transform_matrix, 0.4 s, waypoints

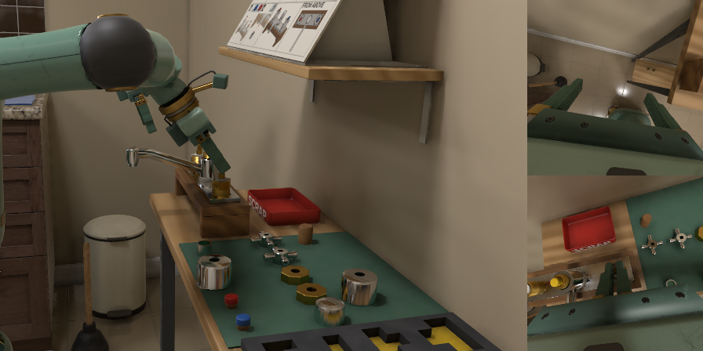R 553 -149 123, 58 0 -82, 0 -100 0, 7. L 473 308 120, 34 0 -94, 0 -100 0, 110. Base. Camera 298 -1183 385, 30 92 -25, 95 -30 4
right matrix: 0.816 -0.001 0.578 0.553 0.001 -1.000 -0.003 -0.149 0.578 0.003 -0.816 0.123; gripper: 0.007
left matrix: 0.940 -0.004 0.342 0.473 -0.003 -1.000 -0.004 0.308 0.342 0.003 -0.940 0.120; gripper: 0.110
base: 0.000 0.000 0.000

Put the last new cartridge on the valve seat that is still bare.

right matrix: 0.816 -0.001 0.578 0.552 0.001 -1.000 -0.002 -0.149 0.578 0.002 -0.816 0.123; gripper: 0.019
left matrix: 0.940 -0.004 0.342 0.473 -0.003 -1.000 -0.004 0.308 0.342 0.002 -0.940 0.120
